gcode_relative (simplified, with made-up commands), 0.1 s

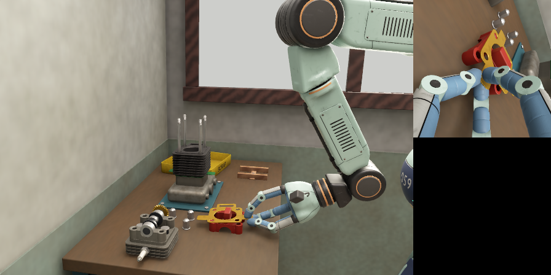R 436 16 28, 90 -9 -43, 12 -89 45, 0, tips 0 -7 146, 8 4 147, -7 2 146. Base. Camera 520 792 411, 2 -97 -25, -100 -3 1

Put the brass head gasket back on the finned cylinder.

G91 G1 X0.2 Y-0.2 Z5.3 A-0.5 B-1.4 C0.0 S1.3
M100 (index) 0.0 0.9 1.5
